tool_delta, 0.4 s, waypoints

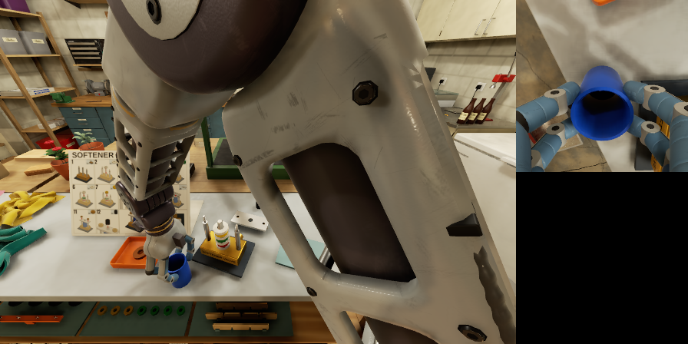R -221 479 291, -1 100 0, 33 0 94, 38, tips 19 -27 146, 18 27 146, -18 28 146, -18 -27 146. Camera 551, 0 54 84, 100 0 0

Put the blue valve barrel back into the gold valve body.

R485524359500500500485t500513496i500482495m500482495r500518495
